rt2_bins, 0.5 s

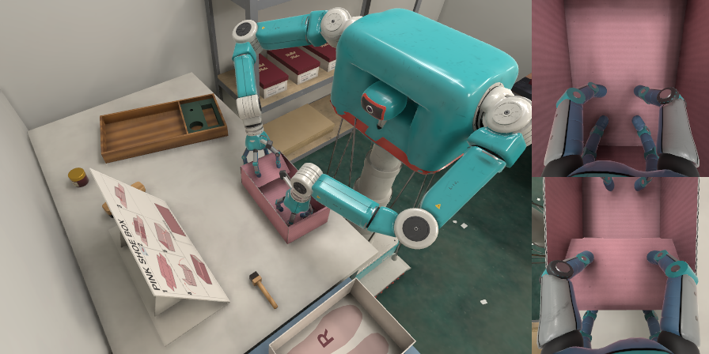R 370 -216 61, 3 39 -92, 66 -70 -27, 95, tips 0 -54 123, 54 0 123, 0 54 123, -54 0 123. L 389 -29 21, -1 -23 -97, -75 -65 16, 54, tips 0 34 123, 34 0 123, 0 -34 124, -34 0 124. Base. Camera 829 448 927, -38 -54 -75, -81 58 0

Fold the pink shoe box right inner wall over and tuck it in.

0 128 118 108 64 132 128 63 128 128 128 128 128 129 128 128 128 128 128 128 128 128 128 128 128 128 128 128 128 128 128 128 128 128 128 128 128 128 127 128 128 128
